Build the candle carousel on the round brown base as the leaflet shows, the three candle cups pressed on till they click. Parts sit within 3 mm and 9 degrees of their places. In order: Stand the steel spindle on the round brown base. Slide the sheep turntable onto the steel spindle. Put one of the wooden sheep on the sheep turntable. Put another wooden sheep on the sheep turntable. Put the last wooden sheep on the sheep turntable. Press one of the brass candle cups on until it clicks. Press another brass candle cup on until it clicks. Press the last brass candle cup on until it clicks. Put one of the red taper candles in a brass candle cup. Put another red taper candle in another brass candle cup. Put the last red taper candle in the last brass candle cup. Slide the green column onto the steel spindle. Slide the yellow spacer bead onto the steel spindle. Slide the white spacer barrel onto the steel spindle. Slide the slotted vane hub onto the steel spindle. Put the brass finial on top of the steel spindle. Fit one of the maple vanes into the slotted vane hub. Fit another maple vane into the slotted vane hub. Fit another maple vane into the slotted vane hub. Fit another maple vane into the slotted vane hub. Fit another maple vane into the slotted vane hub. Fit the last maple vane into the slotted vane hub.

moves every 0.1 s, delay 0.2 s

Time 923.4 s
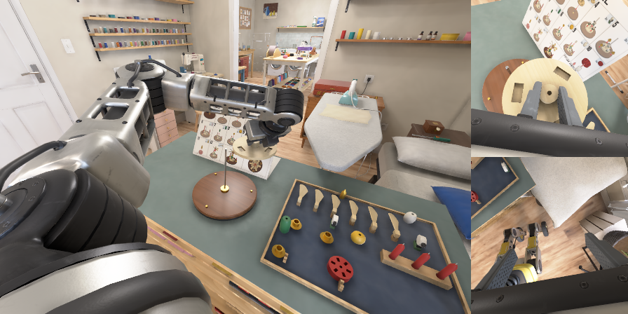C534 R603524208500600500565500424110e593502145 L514572377478573565594499533026e455524343 E550534

L478501502
L472501503
L472501503
L473501504
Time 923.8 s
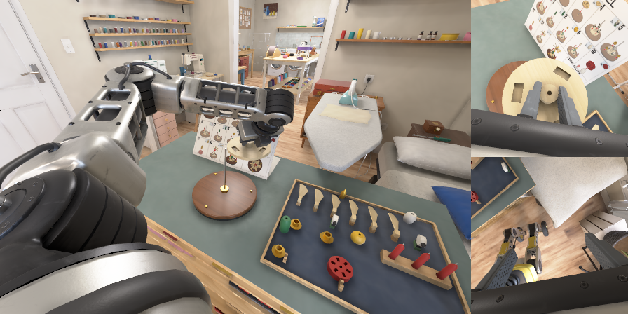C534 R603524208500600500565500424110e593502145 L507573378478573565594499533026e447526341 E550534

L473501504500500501500
L473501503
L476501503
L485502502
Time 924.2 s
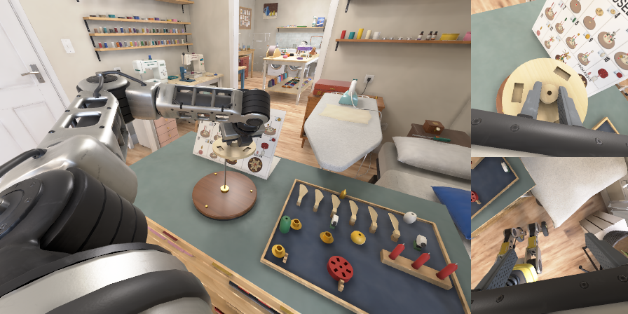C534 R603524208500600500565500424110e593502145 L495573379477573565594500533026e436529337 E550534

L495504501
L500506500
L501506500
L500504500
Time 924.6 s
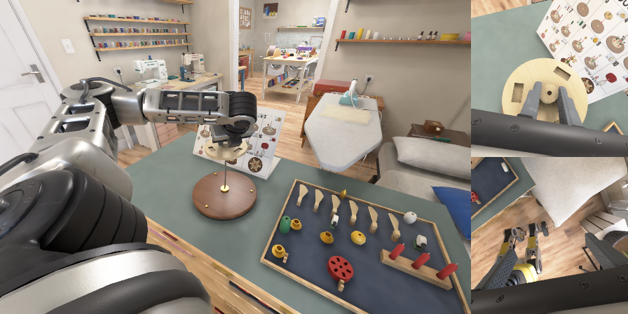C534 R603524208500600500565500424110e593502145 L491575380477573565594500533026e432531336 E550534

hold
hold
hold
L497504502
L494508504
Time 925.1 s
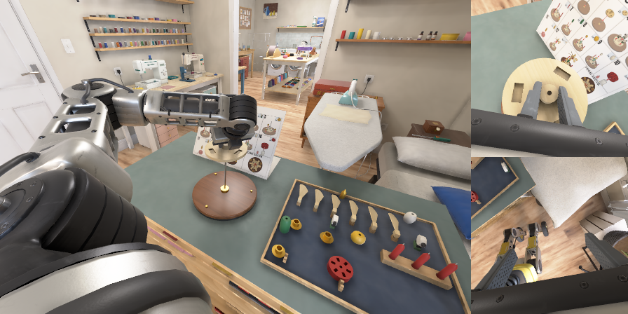C534 R603524208500600500565500424110e593502145 L491576380477573565594500533026e432531336 E550534

L493513505
L495517504
L497527502
L499535500e505501502
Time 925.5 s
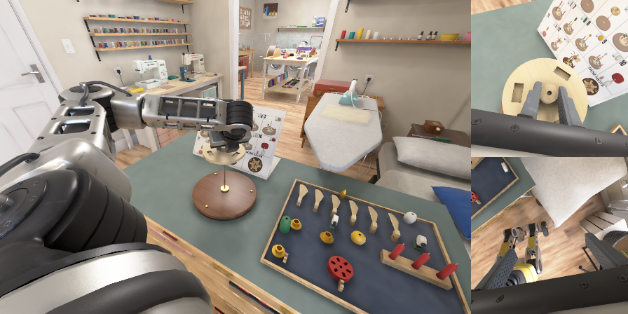C534 R603524208500600500565500424110e593502145 L489581381477573565594500533026e430533335 E550534

L500539500e508500504
L501539500
L500539499
L500539499
